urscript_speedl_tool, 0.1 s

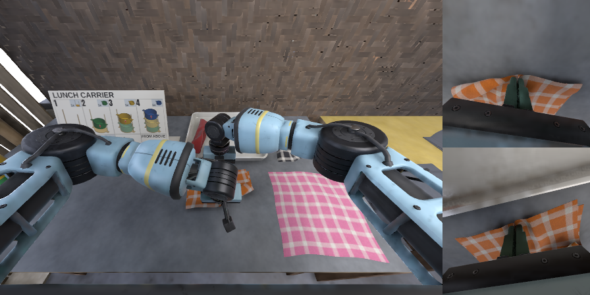R -7 490 334, 0 99 -16, 100 0 0, 3. L -1 489 223, 0 97 23, -100 0 0, 2. Base. Head 0 46. Camera 1305, 0 72 70, 100 0 0

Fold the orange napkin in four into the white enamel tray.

speedl(in_tool([-0.006, -0.001, -0.039, 0.00, 0.00, 0.00]), a=5) # right
rq_move(255) # right
speedl(in_tool([-0.009, 0.002, -0.039, 0.00, 0.00, 0.00]), a=5) # left
rq_move(255) # left
set_base([0.000, 0.000, 0.00])
set_head([0.00, 0.00])
